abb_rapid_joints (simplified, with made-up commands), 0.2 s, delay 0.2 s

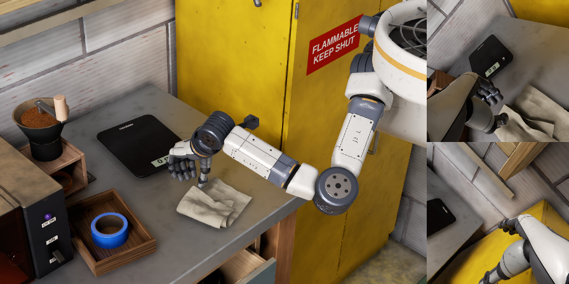R joints 123 2 -86 75 -95 93 -108, 462 80 357, 0 0 -100, 100 0 0, 96, tips 15 -12 123, 21 106 124, 4 106 125, -13 107 122, -28 104 102. L joints -21 55 36 107 77 -75 -28, 357 402 62, -2 3 -100, -92 40 3, 24, tips 15 -27 124, 21 -67 126, 4 -66 125, -13 -66 122, -28 -69 109. Torso joints 633. Camera -358 1417 1081, 44 -67 -59, -83 -56 1
T_ROB_R: MoveAbsJ [123.4,2.4,-86.0,74.7,-94.5,92.8,-107.9], v10, fine, tool0;
T_ROB_R: g_MoveTo 96.0;
T_ROB_R: Set_thumb [14.9,-12.0,123.1];
T_ROB_R: Set_index [21.1,105.6,124.2];
T_ROB_R: Set_middle [3.9,106.3,125.3];
T_ROB_R: Set_ring [-12.6,106.7,121.6];
T_ROB_R: Set_little [-28.2,104.3,102.2];
T_ROB_L: MoveAbsJ [-21.5,55.1,35.8,106.9,76.6,-75.5,-28.2], v10, fine, tool0;
T_ROB_L: g_MoveTo 24.0;
T_ROB_L: Set_thumb [15.0,-27.4,124.4];
T_ROB_L: Set_index [20.6,-66.6,125.8];
T_ROB_L: Set_middle [4.0,-66.1,125.0];
T_ROB_L: Set_ring [-12.8,-66.5,121.7];
T_ROB_L: Set_little [-27.7,-68.7,109.2];
Set_torso [632.7];

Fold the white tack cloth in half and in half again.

T_ROB_L: MoveAbsJ [-21.3,53.5,35.6,105.0,76.3,-73.5,-29.4], v40, fine, tool0;
T_ROB_L: Set_thumb [15.2,-27.3,124.4];
T_ROB_L: Set_index [20.6,-66.7,125.8];
T_ROB_L: Set_little [-27.6,-68.9,109.3];
